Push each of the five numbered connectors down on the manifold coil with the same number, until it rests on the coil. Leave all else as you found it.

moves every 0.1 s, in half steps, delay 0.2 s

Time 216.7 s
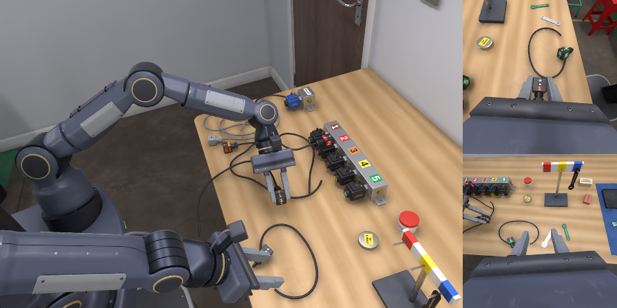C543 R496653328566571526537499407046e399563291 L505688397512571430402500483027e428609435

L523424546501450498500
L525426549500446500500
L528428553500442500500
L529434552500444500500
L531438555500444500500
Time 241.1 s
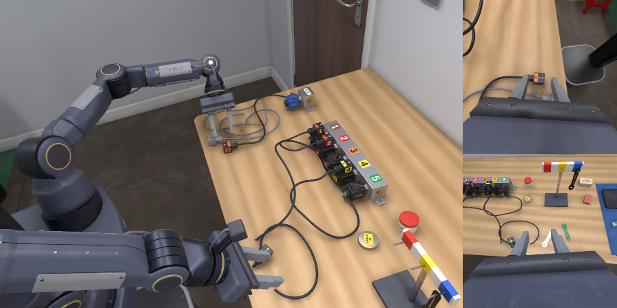C543 R496653328566571526537499407046e399563291 L465693472509575434401500486042e383639493

L499528494
L499518497
L498506499
hold
L498500499502500501460
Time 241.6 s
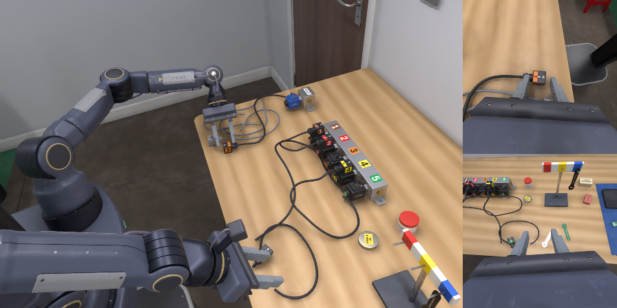C543 R496652328566571526537499407046e399564291 L465701471509575434401500486042e384643493

L498500499502500501460
L498500499502500501460
L498500499500500500466
hold
hold
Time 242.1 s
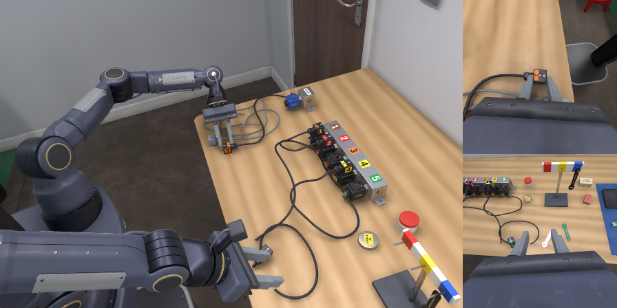C543 R496653328566571526537499407046e399564291 L465701471509575435401500486027e384643493

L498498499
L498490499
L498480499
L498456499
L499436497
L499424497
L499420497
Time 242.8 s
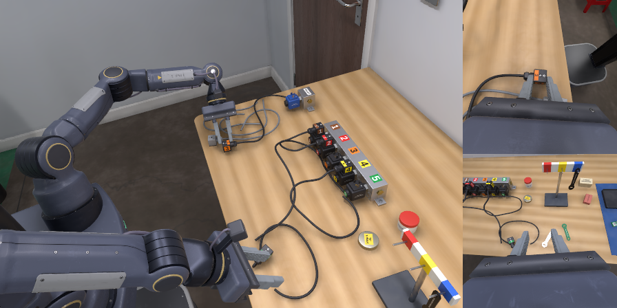C543 R496653328566571526537499407046e399564291 L465697471509575435401500486027e384641493

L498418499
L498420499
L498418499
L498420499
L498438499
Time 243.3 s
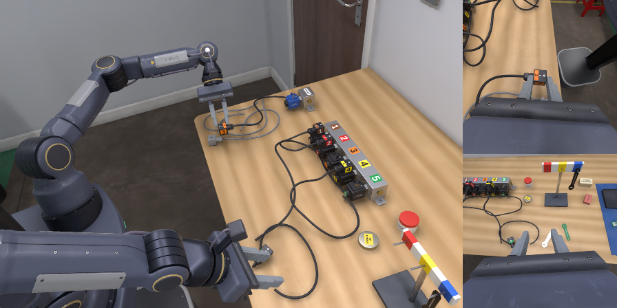C543 R496653328566571526537499407046e399564291 L465677471509575435401500486027e383631492

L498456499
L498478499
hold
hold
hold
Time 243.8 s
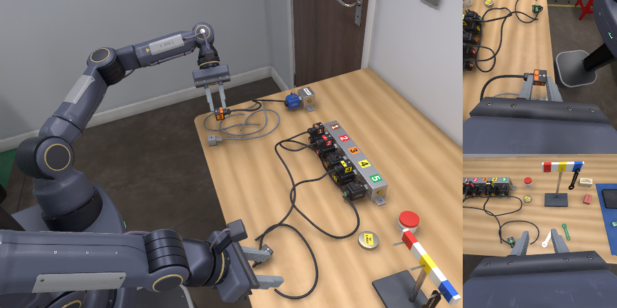C543 R496653328566571526537499407046e399564291 L465664471509575435401500486027e384624491

L502492497500494500500
L506484494500486500500
L514470490501470498500
L522458488499456497500e461480509
L526448488498446499500e455476507
L528446489498444499500
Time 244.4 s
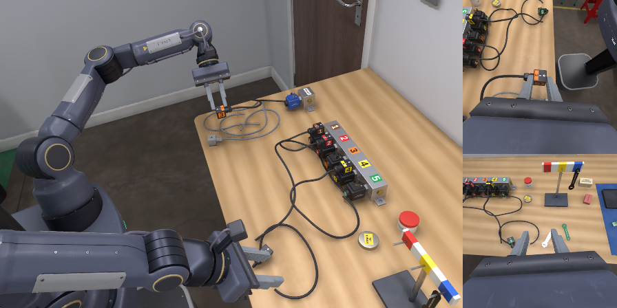C543 R496653328566571526537499407046e399564291 L467661470516575436403500476027e381622491

L527446487498444499500
L529448485498444499500
L529448485499444497500
L529448485499444497500
L527450487499444497500
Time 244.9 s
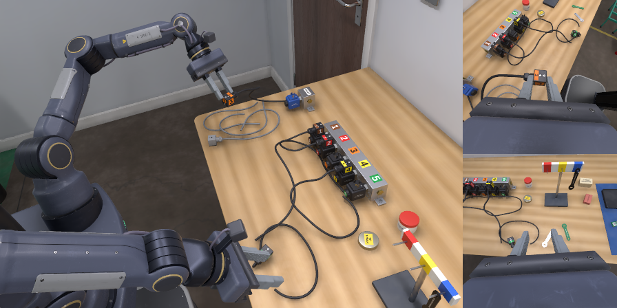C543 R496653328566571526537499407046e399564291 L475647466547574452429499430027e369608490

L529452485500444500500
L527454487500442500500
L527456484500442500500
L526458486501442498500
L526460486501444498500
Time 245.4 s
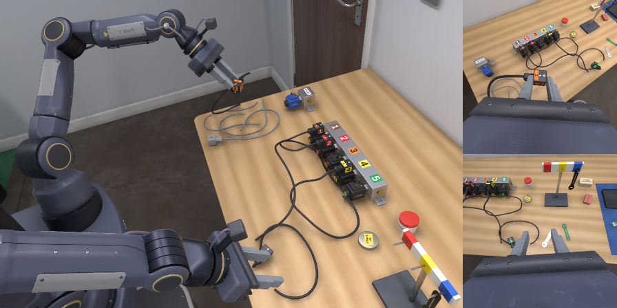C543 R496653328566571526537499407046e399564291 L483635463565574481472499404027e367588478

L526462488501444498500
L525464487501444498500e536454433
L524468489501444498500e543466437
L522468488499442497500
L523474491501442498500
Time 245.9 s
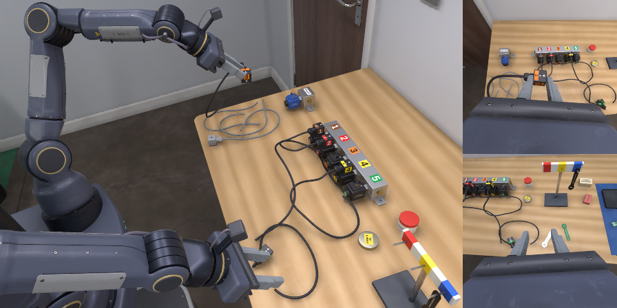C543 R496653328566571526537499407046e399564291 L489627460567573511515500401027e372577464

L523478491501442498500
L523482491501444498500
L521484490501444498500
L523492491501442498500
L525504490503444499500
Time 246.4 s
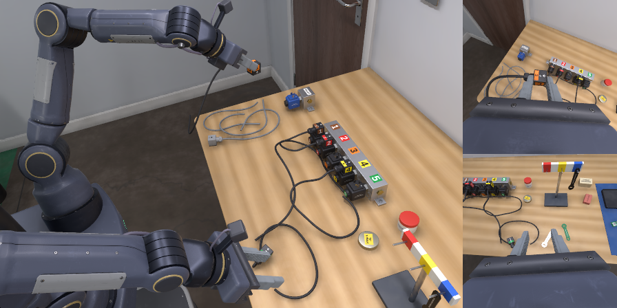C543 R496653328566571526537499407046e399564291 L496620458555572542561500421027e387575452

L524530492504452498500
L520556494504462498500
L512584500504472498500
L503600502504480498500
L494610506506484499500
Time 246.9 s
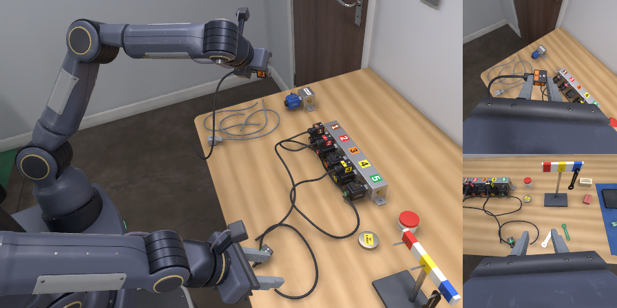C543 R496653328566571526537499407046e399564291 L503627455530570564591500458027e410584438

L488608507503488499500
L486610507502488501500
L483608508500488500500
L483610508501490498500
L482606510503490499500
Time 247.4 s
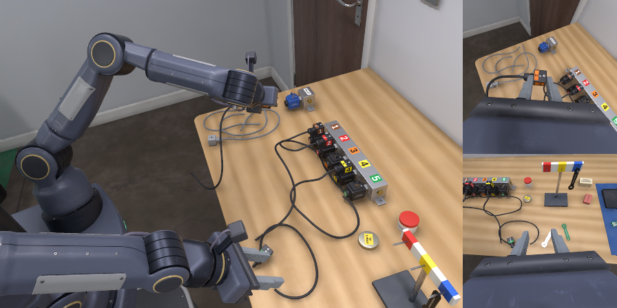C543 R496653328566571526537499407046e399564291 L502652457523568570595500469027e416591438

L480608509503490499500
L481606507503490499500
L482602505501492498500
L486586507500494500500
L488564504500496500500
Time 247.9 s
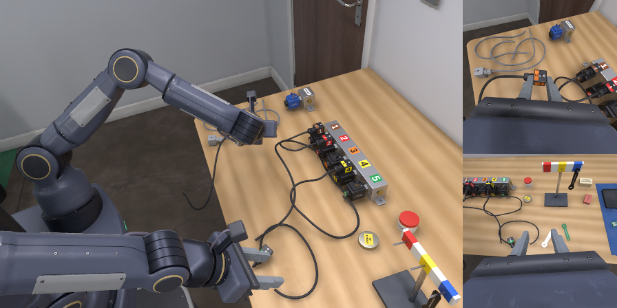C543 R496653328566571526537499407046e399564291 L498681459516566573598500478027e424602438

L493534503
L497510501
L497502501
hold
hold
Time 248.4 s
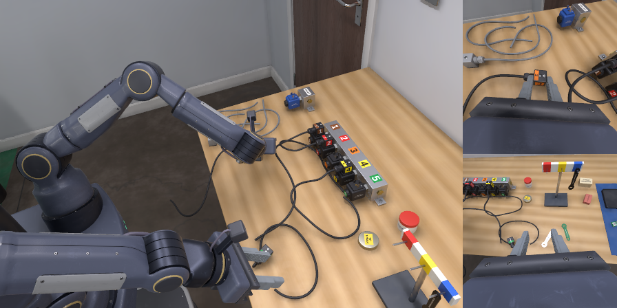C543 R496653328566571526537499407046e399564291 L496695460514566574598500481027e428610438

hold
L505500508
L513502518500504500500
L521506530500510500500
L527510539500516500500
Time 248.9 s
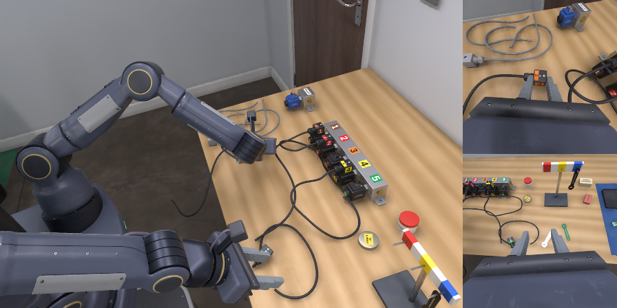C543 R496653328566571526537499407046e399564291 L496695460514566574598500481027e428610438

L523518534500514500500
L515524521501510498500
L505520510
L501512503
hold
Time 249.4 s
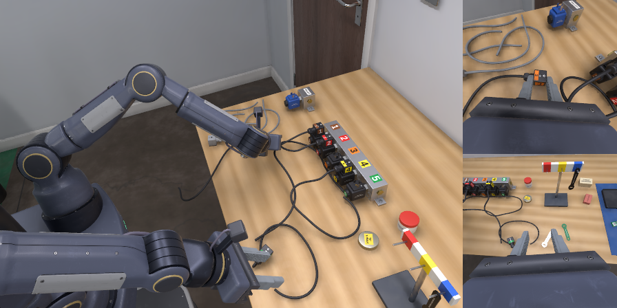C543 R496653328566571526537499407046e399564291 L502699467521566572596500472027e428614441

hold
L497500501
hold
hold
hold
